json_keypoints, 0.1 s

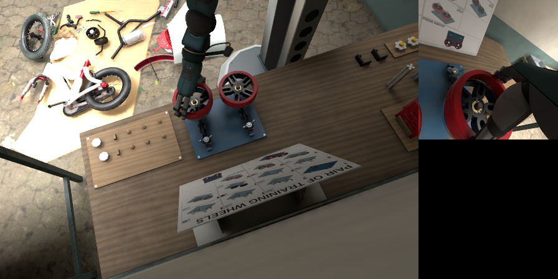R 491 403 121, 4 1 -100, 73 68 3, 96, tips 16 -20 118, 22 115 119, 4 113 121. Base. Camera 523 808 825, -5 -35 -94, -94 33 -7
{"arm": {"points": [487.1, 401.4, 241.4, 448.8, 363.1, 119.6, 533.8, 442.0, 123.4], "thumb": [16.0, -20.4, 117.8], "index": [22.0, 115.1, 118.7], "middle": [3.5, 113.1, 121.1]}, "base": [0.0, 0.0, 0.000]}

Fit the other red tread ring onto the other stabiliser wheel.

{"arm": {"points": [487.0, 401.6, 234.0, 448.8, 363.3, 112.2, 533.8, 442.2, 116.0], "thumb": [15.0, -11.4, 120.9], "index": [21.7, 103.7, 122.9], "middle": [3.2, 108.0, 122.1]}}
